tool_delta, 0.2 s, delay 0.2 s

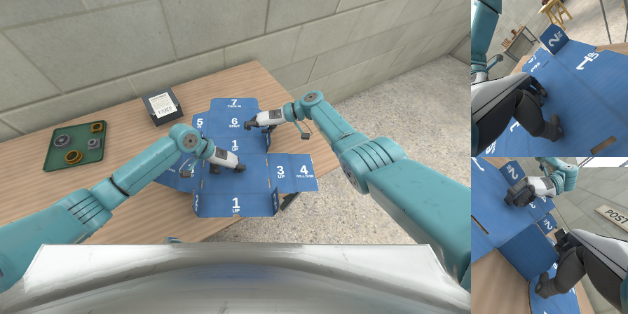R 75 567 443, -37 91 19, -93 -36 -9, 29, tips 16 17 107, 16 77 108, 6 43 74. L -28 595 280, 1 100 1, -100 1 -2, 29, tips 16 -17 107, 16 -78 107, 6 -43 74. Base. Head 0 60. Camera 595, 0 87 50, 100 0 0

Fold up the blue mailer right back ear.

R510511474499502500501t500500500i500500501m500499500 L500502512499501500503t498502500i499496502m500500499 B500500500 E499500
